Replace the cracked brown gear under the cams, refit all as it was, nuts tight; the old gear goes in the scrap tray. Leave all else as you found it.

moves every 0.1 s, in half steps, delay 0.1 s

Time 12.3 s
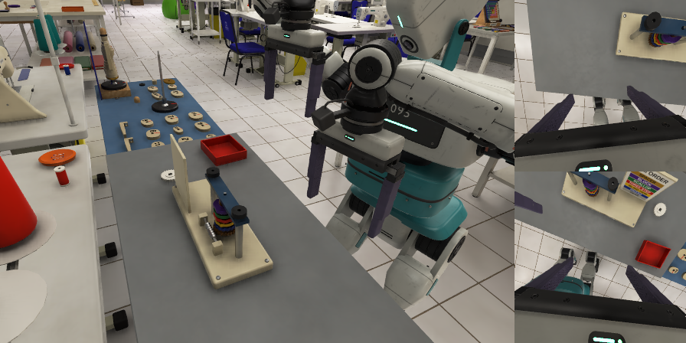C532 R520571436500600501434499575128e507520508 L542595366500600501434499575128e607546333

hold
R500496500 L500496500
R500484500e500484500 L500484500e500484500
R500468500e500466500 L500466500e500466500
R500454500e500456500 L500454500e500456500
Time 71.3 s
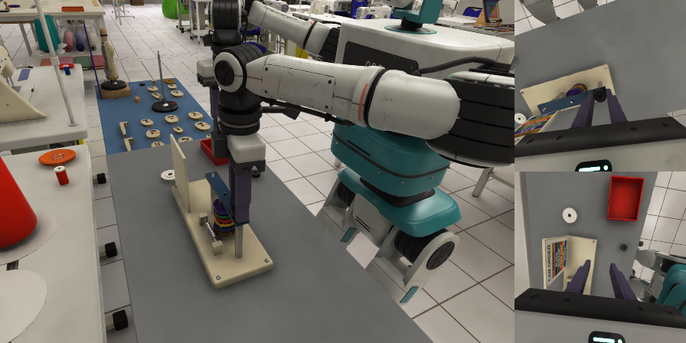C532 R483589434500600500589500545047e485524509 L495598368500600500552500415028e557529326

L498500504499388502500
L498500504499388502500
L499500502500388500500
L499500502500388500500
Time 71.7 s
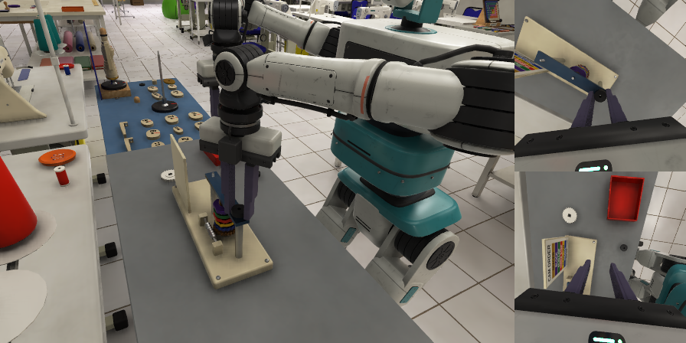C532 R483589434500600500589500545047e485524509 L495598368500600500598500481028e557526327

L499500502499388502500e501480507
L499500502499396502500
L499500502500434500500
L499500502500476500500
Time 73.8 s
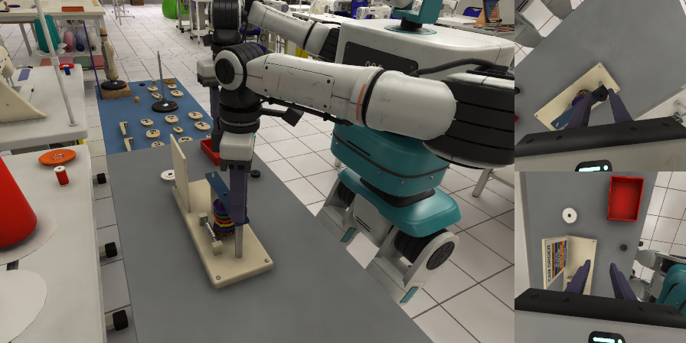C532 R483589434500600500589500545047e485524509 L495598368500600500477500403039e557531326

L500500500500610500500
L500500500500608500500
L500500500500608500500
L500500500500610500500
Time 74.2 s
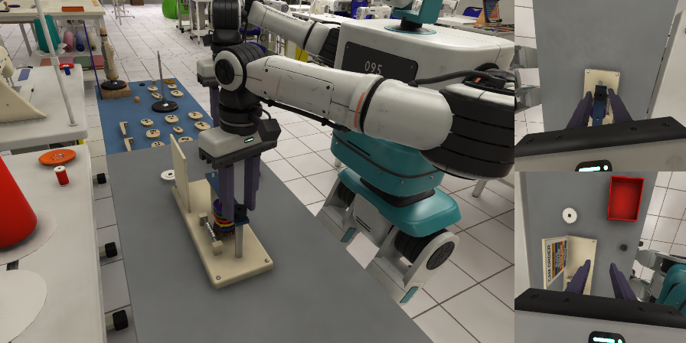C532 R483589434500600500589500545047e485524509 L495598368500600500413500451039e556534325

L500500500498610499500
L500502500498610499500e500502500
L500500500501610498500
L500500500501608498500
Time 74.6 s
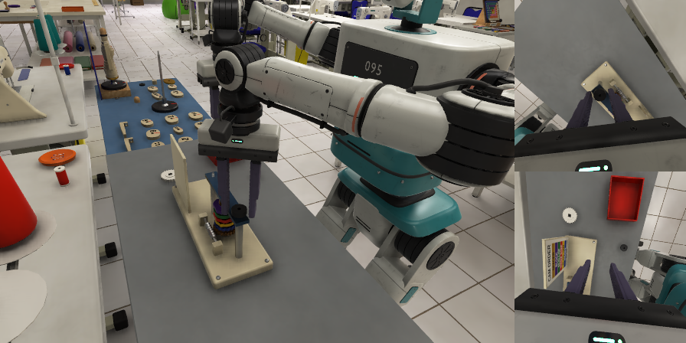C532 R483589434500600500589500545047e485524509 L495598368500600500405500531039e556535325

L500500500500608500500
L500500500500610500500
L500500500498610499500
L500500500498610499500
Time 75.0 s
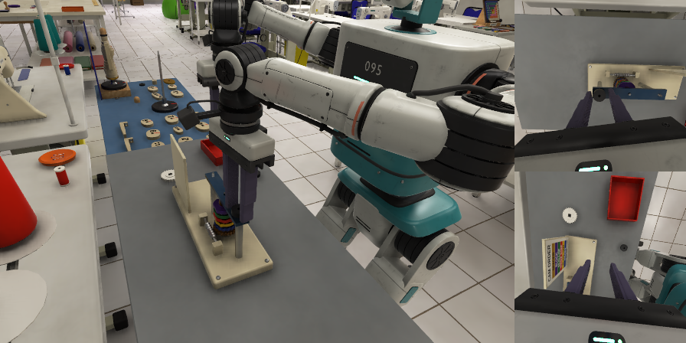C532 R483589434500600500589500545047e485524509 L495598368500600500457500590039e556537325

L500500500501602498461
L500500500501568498500
hold
L500500500499466502500
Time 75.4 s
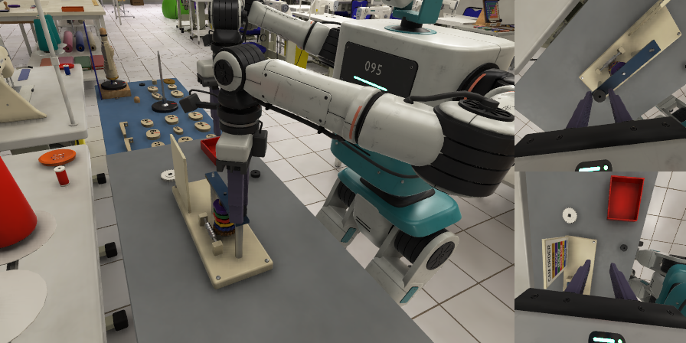C532 R483589434500600500589500545047e485524509 L495598368500600500517500599031e556538325

L501500503499414502500e503490499
L501500503500392500500
L501500503500388500500
L500500504500386500500
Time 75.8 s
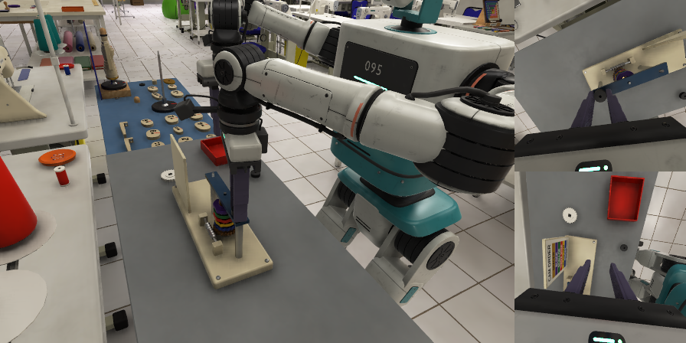C532 R483589434500600500589500545047e485524509 L495598367500600500458500591028e556536325

L500500504500386500500
L500500504499386502500e502488501
L500500504499386502500
L500500504499386502500
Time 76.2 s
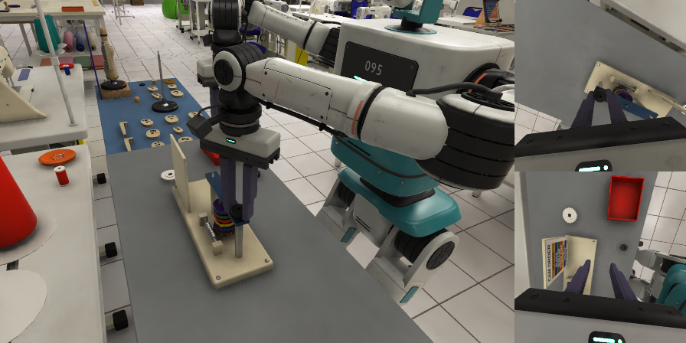C532 R483589434500600500589500545047e485524509 L495598367500600499404500529028e556534325

L499500506501386503500
L499500506501388503500
L497500505501388503500e501486503
L497500505501386503500
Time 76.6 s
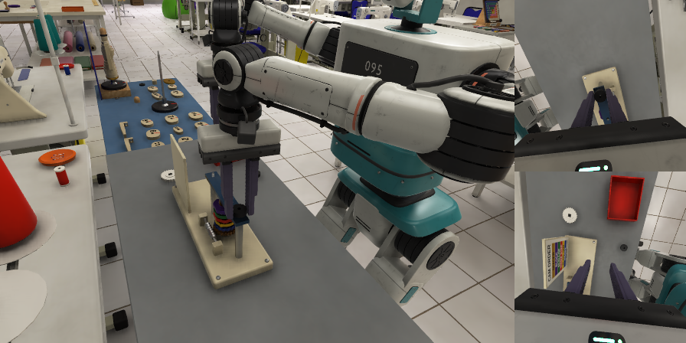C532 R483589434500600500589500545047e485524509 L495598367501600499414501449028e556533326

L497500505500386504500
L497500505498386504500
L497500505498386504500
L498500504498386504500
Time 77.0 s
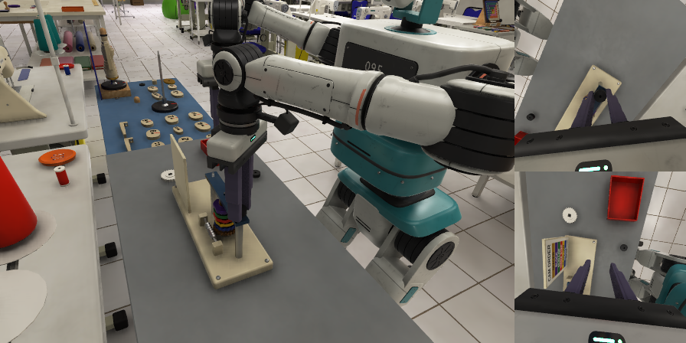C532 R483589434500600500589500545047e485524509 L495598367501600500481500402028e557531326

L496500503498386504500
L496500503499388502500e500484504
L496500503499388502500
L496500503499386502500
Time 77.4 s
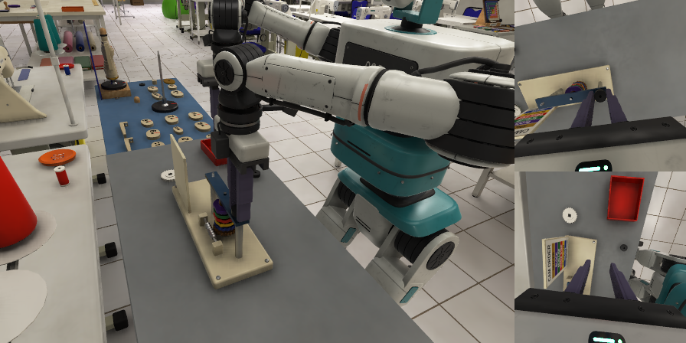C532 R484589434500600500589500545047e485524509 L495598368501600500560500420028e557528326

L497500501499386502500
L497500501497386501500
L499500502497386501500
L499500502499386502500e501480507
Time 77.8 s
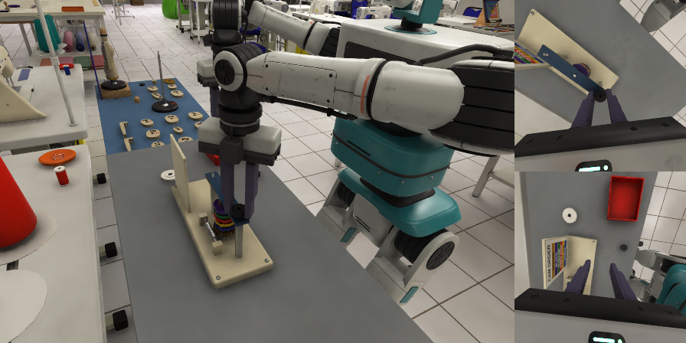C532 R483589434500600500589500545047e485524509 L495598368500600500598500481028e557526327

L499498502502396501500
L500494500500436500500
L500492500500476500500
L500494500
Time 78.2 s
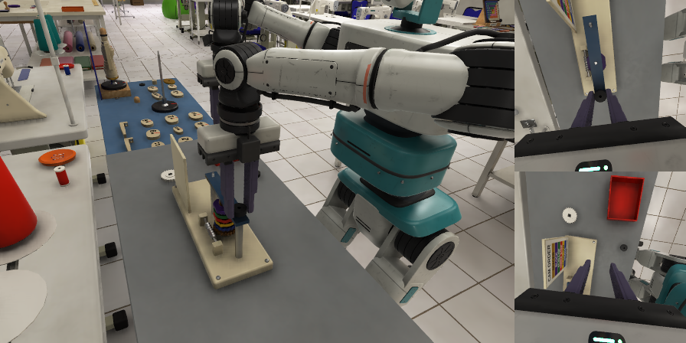C532 R483589434500600500589500545047e485524509 L495597368500600500587500550028e558523328

hold
hold
hold
L500482500
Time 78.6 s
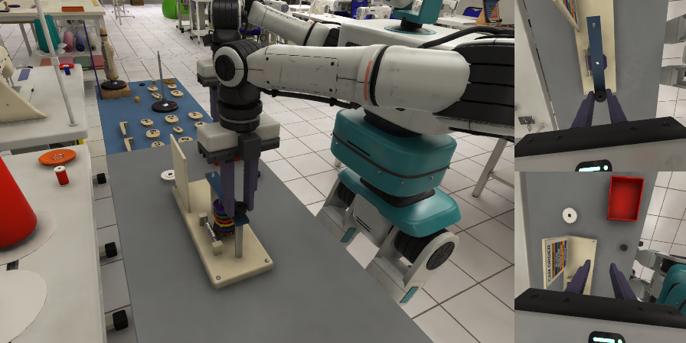C532 R483589434500600500589500545047e485524509 L495597368500600500586500551028e558523328

L500466500500502500500
L504464496500508500500
R502500496 L512476488500518500500
R501500480 L520496478500538500500
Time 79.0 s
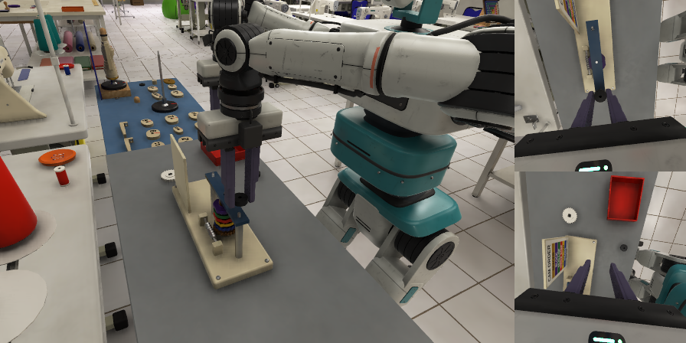C532 R484589434500600500589500545047e485524509 L496590367500600500589500545028e560520327

R503500459 L529516470499558497500
R503500430 L535530461499572497500
R504500406499500502500 L537536458500578500500
R506500394 L539538457500578500500
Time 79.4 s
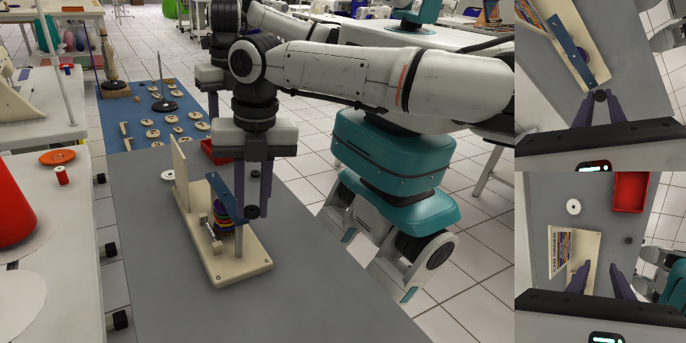C532 R484589420500600500589500545047e482522495 L503596359500600500600500496028e566525319

R507500392e501490395 L539536457501578498500
R505500391e509492393 L539536457501580498500
R505502391e515500394 L539536457501580498500
R505508400e519508404 L539536457500580500500
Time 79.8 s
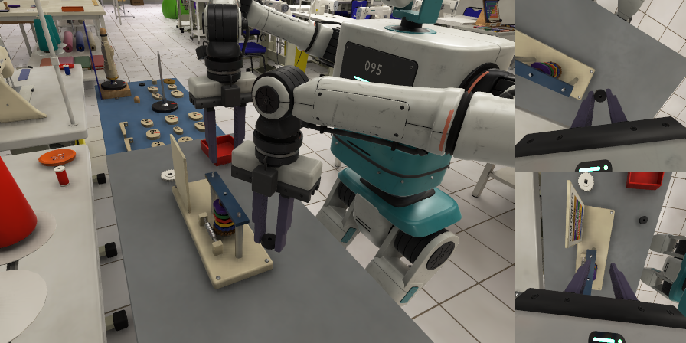C532 R486589396500600501589500545047e484521471 L511604350500600500580500440028e576531312

R503516417 L540536460500580500500
R501534449 L537538461500580500500e544516479
R499552479 L534540463498580499500
R497552496 L529544470498580499500
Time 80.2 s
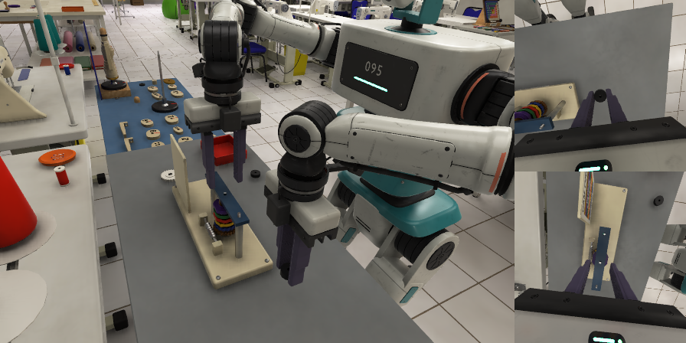C532 R486596384500600500589500545047e486526459 L519612341500600500532500405028e586535307

R498540499 L522550478501580498500
R500520500 L513558487501580498500
L505560494500576500500
L502554496499564502500
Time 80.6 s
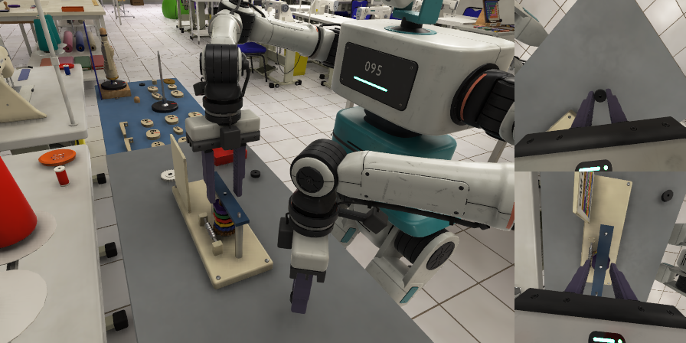C532 R486602384500600500589500545047e485528459 L523624338500600500474500403028e589542305

L501542498500552500500
L500530500500530500500
L499520502500512500500
R500500500 L500510500
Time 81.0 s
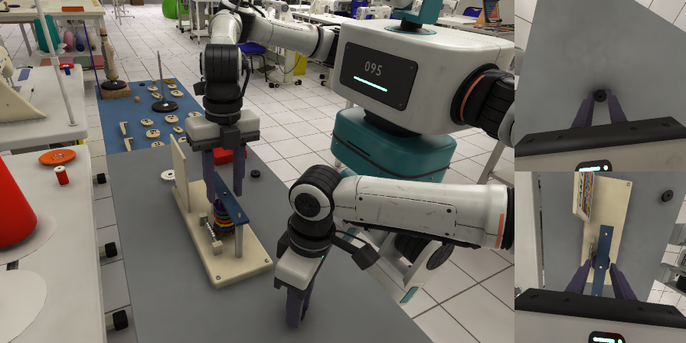C532 R486601384500600500589500545047e485528459 L523632337500600500451500413028e588545305

hold
hold
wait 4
R503502499500500500460
R503504499500500500460 L500500500500500500516
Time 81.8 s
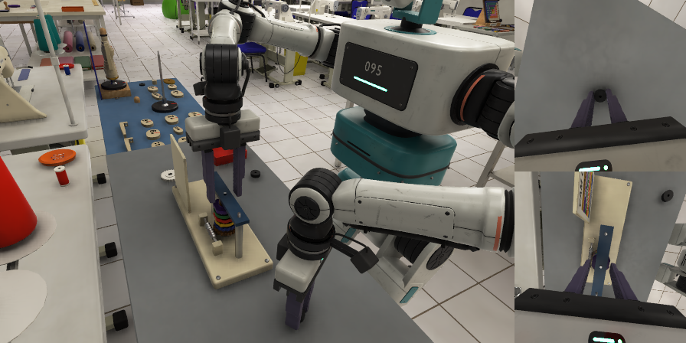C532 R486602384500600500589500545047e485528459 L523632337500600500450500413028e588545305

R503504499500500500460
hold
hold
R500500500500500500470
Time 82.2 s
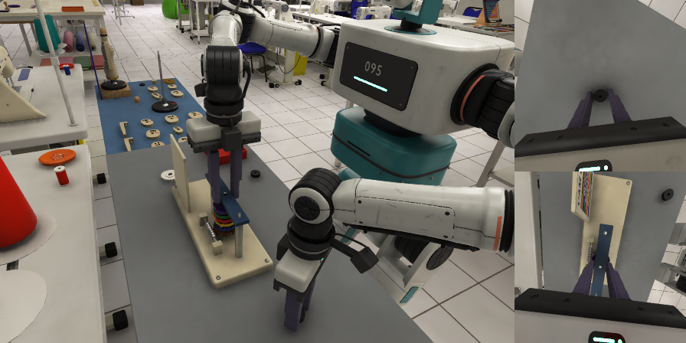C532 R487602384500600500589500545027e485528459 L523632337500600500450500413044e588545305

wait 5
R500496500 L500496500
R500482500 L500480500e503486499
R500464500 L499460502500500500520e502476501
R501452507 L495432506500504500500
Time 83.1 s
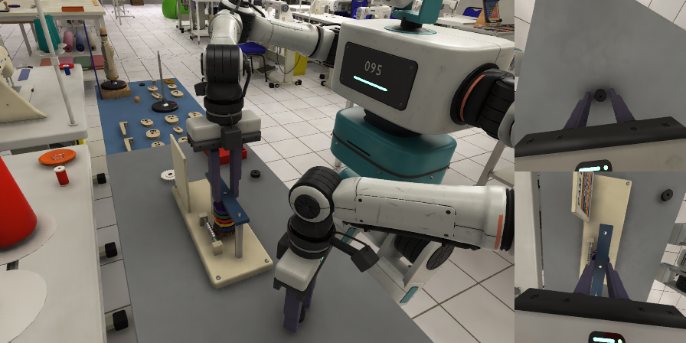C532 R487599384500600500589500545027e486526459 L523629337500600500450500413044e588542305

R503452517 L489412513500512500500
R505472540 L477404520500538500500
R508504564 L470416530501568498500
R509524585e479498579 L463422538501580498500
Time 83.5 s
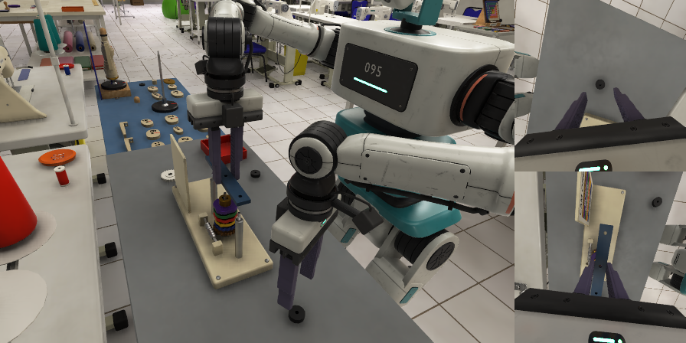C532 R488592390499600499589501545027e484524468 L519610341500600500434500425064e585535307

R512532597e481502587 L459426542500582500500
R514536603e486510591 L456436548500582500500
R514536603e492516592 L455448554498584499500
R512536602e498518593 L452460561498584499500
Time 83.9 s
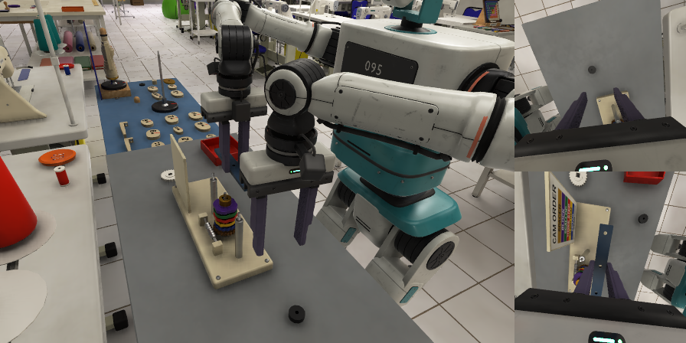C532 R490599411499600499589501545027e481525489 L510595350500600500402500478064e574529314

R513536600e506516592 L449472566500582500500
R513546587 L448484573500582500500
R508560569 L447494576500582500500
R504582542 L446500578500582500500
